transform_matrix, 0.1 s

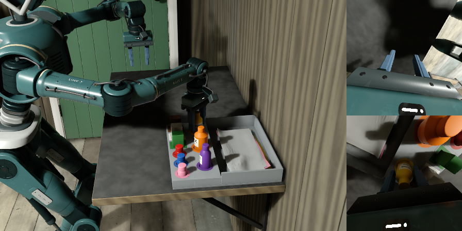R 588 -175 885, 0 0 -100, -73 -68 0, 47. L 407 128 1005, 0 0 -100, -100 -4 0, 49. Base. Camera 405 -1355 1608, 7 86 -50, 99 -10 -3
right matrix: 0.679 -0.734 -0.004 0.588 -0.734 -0.679 -0.003 -0.175 -0.001 0.005 -1.000 0.885; gripper: 0.047
left matrix: 0.043 -0.999 0.004 0.407 -0.999 -0.043 -0.003 0.128 0.003 -0.004 -1.000 1.005; gripper: 0.049
base: 0.000 0.000 0.000

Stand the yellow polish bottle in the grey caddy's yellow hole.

right matrix: 0.679 -0.734 -0.005 0.588 -0.734 -0.679 -0.003 -0.175 -0.001 0.006 -1.000 0.885; gripper: 0.049
